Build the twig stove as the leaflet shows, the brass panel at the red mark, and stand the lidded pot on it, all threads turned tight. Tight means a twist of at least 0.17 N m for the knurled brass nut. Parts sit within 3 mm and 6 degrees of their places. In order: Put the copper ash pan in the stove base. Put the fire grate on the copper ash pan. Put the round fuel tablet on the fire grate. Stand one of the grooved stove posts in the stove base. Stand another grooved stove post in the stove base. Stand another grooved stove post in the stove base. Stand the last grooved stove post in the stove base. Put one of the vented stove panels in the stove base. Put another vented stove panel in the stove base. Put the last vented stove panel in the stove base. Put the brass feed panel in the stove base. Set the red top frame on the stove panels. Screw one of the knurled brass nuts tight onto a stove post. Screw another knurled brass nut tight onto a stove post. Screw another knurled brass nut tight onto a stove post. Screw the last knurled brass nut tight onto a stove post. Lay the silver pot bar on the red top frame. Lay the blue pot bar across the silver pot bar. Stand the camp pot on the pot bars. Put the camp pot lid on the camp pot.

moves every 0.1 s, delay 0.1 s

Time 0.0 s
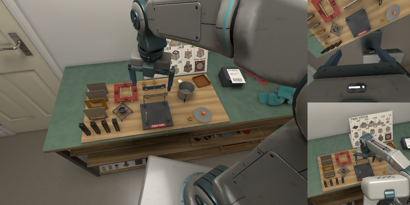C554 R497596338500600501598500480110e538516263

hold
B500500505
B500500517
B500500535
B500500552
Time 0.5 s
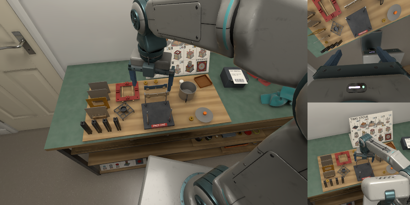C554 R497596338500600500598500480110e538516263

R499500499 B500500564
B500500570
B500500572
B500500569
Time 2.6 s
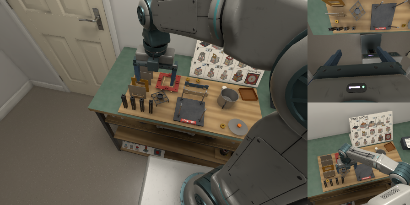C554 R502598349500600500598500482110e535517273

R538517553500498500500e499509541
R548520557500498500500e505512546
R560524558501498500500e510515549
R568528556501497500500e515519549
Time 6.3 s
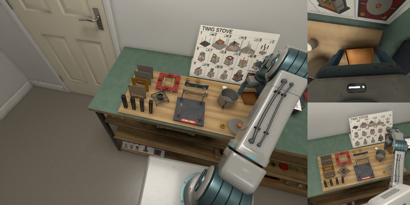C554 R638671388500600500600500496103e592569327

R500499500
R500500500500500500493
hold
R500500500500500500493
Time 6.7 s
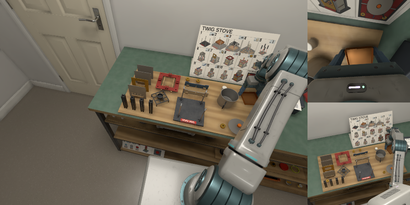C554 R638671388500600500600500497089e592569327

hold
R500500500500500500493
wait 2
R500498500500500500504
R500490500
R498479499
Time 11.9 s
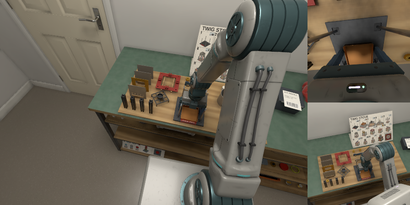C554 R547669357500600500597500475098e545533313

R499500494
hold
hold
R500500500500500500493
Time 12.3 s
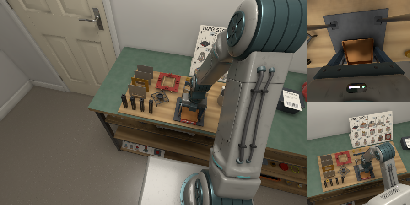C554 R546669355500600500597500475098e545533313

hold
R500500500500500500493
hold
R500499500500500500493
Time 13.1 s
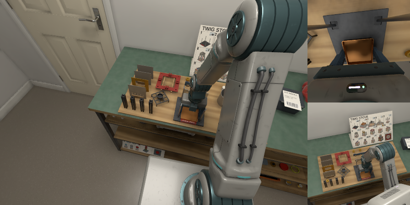C554 R546668355500600500597500475085e545533313

R503497511
R504499514
R504500514
R502500509
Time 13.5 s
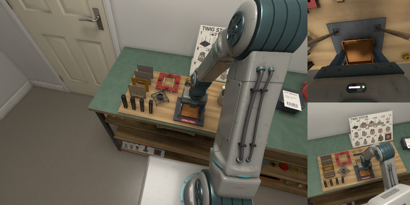C554 R548668360500600500597500475085e546534314

R501499504
hold
hold
hold
R500502500
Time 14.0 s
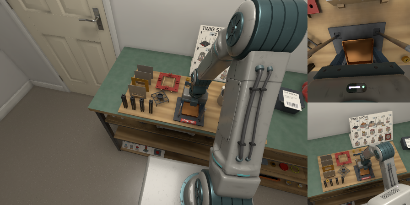C554 R548667362500600500597500475085e546535315

R500504500
hold
hold
hold
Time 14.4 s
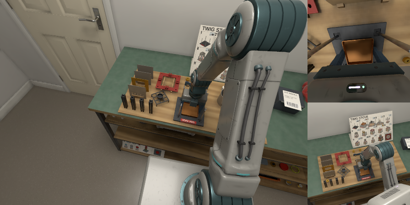C554 R548669362500600500597500475085e546535316

R500500500500500500513
hold
hold
hold
R500495499
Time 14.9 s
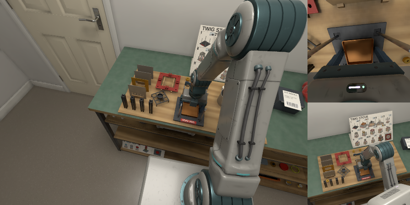C554 R548669362500600500597500475098e546535316

R500486499
R497473501501498500500
R491461505501496500500
R484455508500493500500
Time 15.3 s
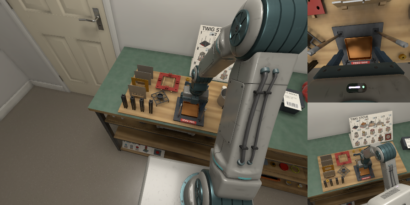C554 R546658362500600501597500478098e545530308

R477454511500490500500
R472457514500487500493
R468460516500485500500
R463468518499483500493
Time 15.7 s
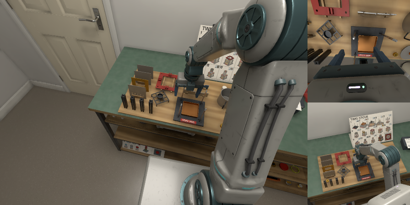C554 R535640368500600501600500495091e542525300

R457480521499480500500
R455497523500479500493
R456514522500480500500
R462528519500483500493
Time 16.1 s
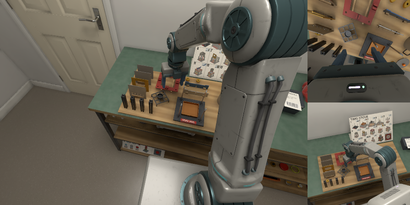C554 R517637377500600500597500524077e537529307

R471539514500487500500
R481543509501491500493
R491540505
R497532502501499501493
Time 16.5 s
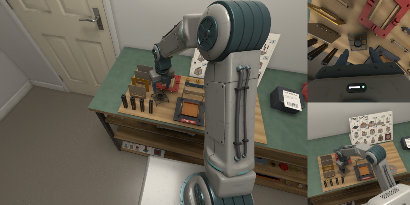C554 R508653381501600501593499537063e532538319

R500522500
R500512500500500500500
R500504500
hold
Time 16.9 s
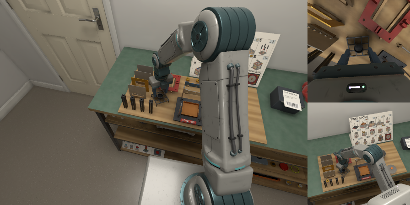C554 R508660382500600501593499538056e531541322

hold
R501507499500500500497
R500513499
R500514500
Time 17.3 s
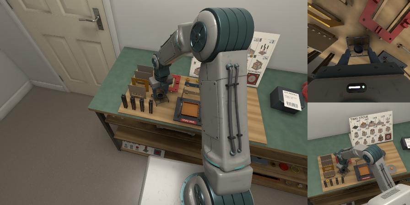C554 R508663381500600501593499538053e531542323

R500510500
R500507500
R500504500500500500493
R500502500
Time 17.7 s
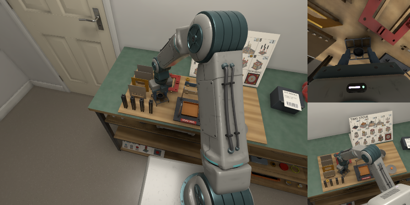C554 R508666381500600501593499538046e531544325

R501500500500500500493
hold
R500500500500500500493
hold
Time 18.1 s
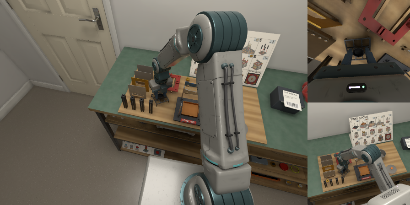C554 R508666381500600501593500538032e531544325

R500500500500500500493
hold
R500499500
R500491500
R501479499
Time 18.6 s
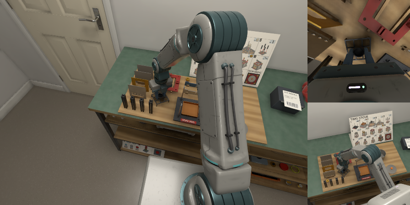C554 R508666381500600500593500538032e531543324

R504464497500501500500
R508454495500504500500
R516451492500507500500
R523452488500510500500
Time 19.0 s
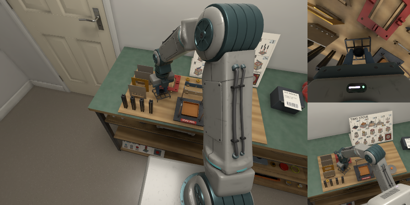C554 R511650380500600501594499534032e534534314

R528455486500513500500
R531458484500515500500
R537468481499517500500
R543478478499519500500
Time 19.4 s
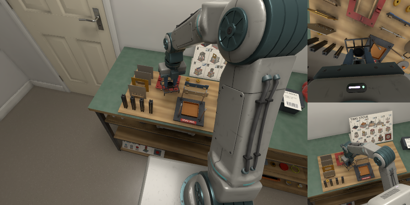C554 R523632374500600501599499515032e539525299

R547490477500521500500
R547500476500522500500
R540515480500518500500
R530529485500514500500
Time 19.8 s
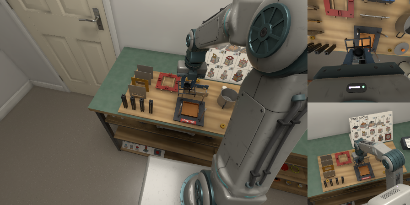C554 R542629364500600501599500485032e543521291

R517542491499508500500
R507548496
R501546499
R500538501
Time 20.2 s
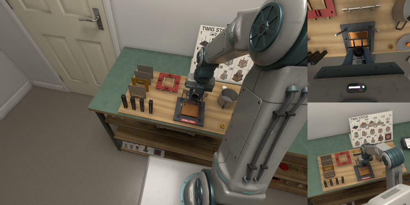C554 R548647360500600500597500476032e545526301

R500527500
R500517500
R500508500
hold
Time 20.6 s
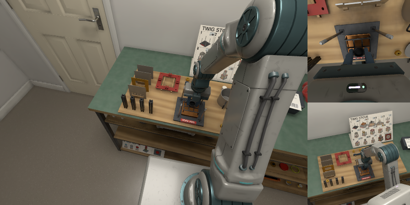C554 R548658361500600500597500476032e545529307

hold
hold
R499502500
R499505500
R500508500
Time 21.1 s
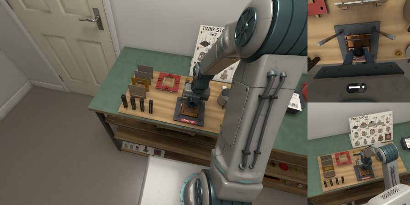C554 R548658361500600500597500476032e545530308

R500508499
R500508499
R500507500
hold
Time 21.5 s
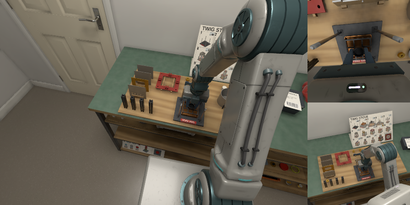C554 R548662361500600500597500476032e546531310

R500501500
hold
hold
R500500500500500500514
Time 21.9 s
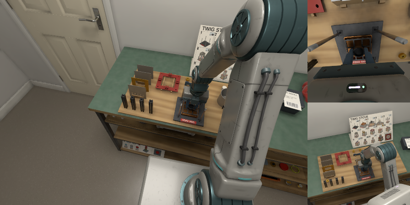C554 R548663361500600500597500476032e546532311

hold
hold
hold
R500495500
R500485500
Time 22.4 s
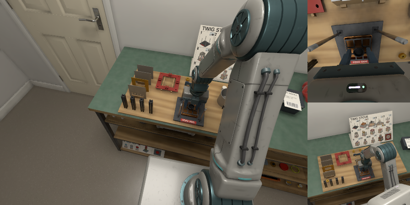C554 R548662361500600500597500476046e546531310

R503471502
R508458505
R515451510
R521451514
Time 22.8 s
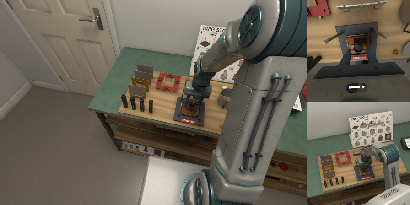C554 R550649362500600501597500476046e546526300

R529461520500500500497
R538476526
R545491530
R547503531
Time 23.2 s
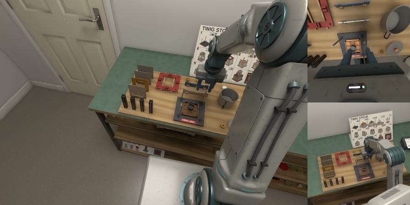C554 R563634371500600501597500476043e551526301

R546512531
R545518530
R544521530
R543522530
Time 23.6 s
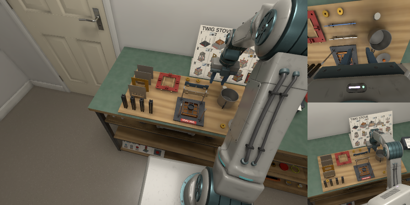C554 R583640383500600500597500476043e560536314

R542525529
R540530527
R532533522
R522535515
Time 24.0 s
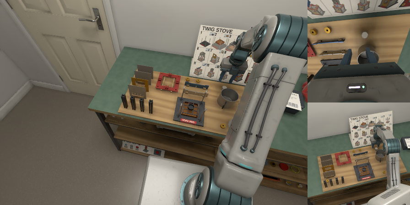C554 R600651395500600500597500476043e570551326

R512531509
R506523504
R502513501
hold
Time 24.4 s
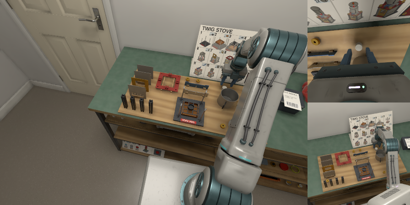C554 R605662398500600500597500476043e573558330

hold
hold
hold
R500506500
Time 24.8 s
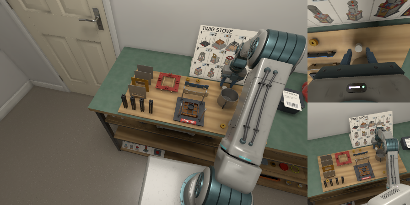C554 R605663398500600501597500476043e573558330

R500512500
R500513500
R500509500
R500506500
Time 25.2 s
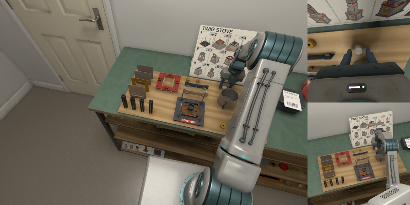C554 R605667398500600501597500476043e574560332

R500504500
hold
hold
R500500500500500500493
